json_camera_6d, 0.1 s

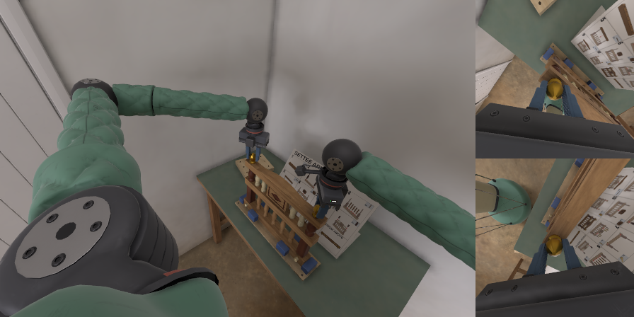R 256 159 613, 0 79 62, 18 -61 77, 31. L 64 -7 828, 0 79 62, 90 27 -35, 30. Base. Camera 838, 0 -79 -62
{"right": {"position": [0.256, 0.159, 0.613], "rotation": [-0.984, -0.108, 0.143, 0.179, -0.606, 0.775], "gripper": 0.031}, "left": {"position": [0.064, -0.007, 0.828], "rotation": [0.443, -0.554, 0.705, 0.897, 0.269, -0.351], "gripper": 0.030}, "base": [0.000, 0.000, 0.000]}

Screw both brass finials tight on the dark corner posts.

{"right": {"position": [0.255, 0.159, 0.613], "rotation": [-0.980, -0.120, 0.158, 0.198, -0.603, 0.773], "gripper": 0.044}, "left": {"position": [0.063, -0.007, 0.829], "rotation": [0.451, -0.557, 0.698, 0.893, 0.277, -0.356], "gripper": 0.044}, "base": [0.000, 0.000, 0.000]}
